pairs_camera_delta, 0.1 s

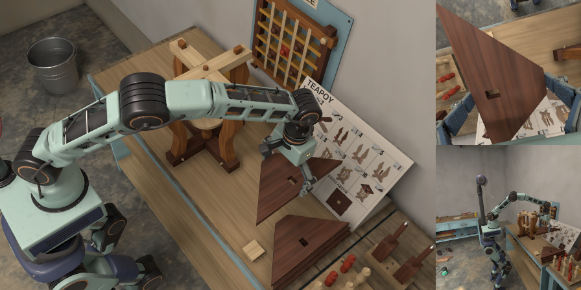R 182 82 1167, -2 58 81, -62 -65 45, 134. Base. Camera 1247, 1 -59 -81

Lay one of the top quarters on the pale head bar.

position x=-22 y=-53 z=-22 rotation rx=-0.5 ry=-0.1 rz=+0.7 grip=-10 | base forward=+0 left=+0 turn_left=+0.0
